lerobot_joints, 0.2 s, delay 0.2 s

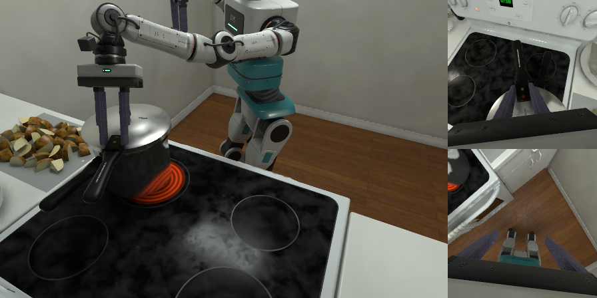R joints 128 7 -92 83 -53 97 -102, 372 30 276, 0 0 -100, 0 -100 0, 128. L joints 92 26 -35 27 12 -99 54, 646 548 205, 15 46 -87, 95 -32 0, 36. Torso joints 385. Camera 594 1131 599, -28 -74 -62, -94 33 2
{"right_j1.pos": 128.2, "right_j2.pos": 6.6, "right_j3.pos": -91.7, "right_j4.pos": 82.8, "right_j5.pos": -52.6, "right_j6.pos": 97.0, "right_j7.pos": -102.0, "right_grip.pos": 100, "left_j1.pos": 92.4, "left_j2.pos": 26.2, "left_j3.pos": -35.4, "left_j4.pos": 27.1, "left_j5.pos": 12.3, "left_j6.pos": -98.5, "left_j7.pos": 54.0, "left_grip.pos": 28, "t1.pos": 385.2}

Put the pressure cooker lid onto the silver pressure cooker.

{"right_j1.pos": 128.2, "right_j2.pos": 6.7, "right_j3.pos": -91.7, "right_j4.pos": 83.0, "right_j5.pos": -52.6, "right_j6.pos": 97.0, "right_j7.pos": -101.9, "right_grip.pos": 100, "left_j1.pos": 93.1, "left_j2.pos": 26.0, "left_j3.pos": -34.8, "left_j4.pos": 25.5, "left_j5.pos": 12.8, "left_j6.pos": -98.3, "left_j7.pos": 53.7, "left_grip.pos": 20, "t1.pos": 385.4}
